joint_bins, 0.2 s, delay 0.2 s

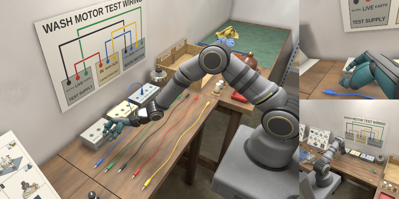R joints 4 55 15 96 -45 -33 74, 601 204 94, 13 78 -61, 99 -11 7, 14, tips 13 21 104, 13 58 105, 6 36 62. Torso joints 595. Base. Camera 109 621 742, 46 -66 -60, -83 -56 0

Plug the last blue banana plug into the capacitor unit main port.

128 130 129 127 128 128 127 44 128 128 128 128 128 128 128 128 128 128 128 128 128
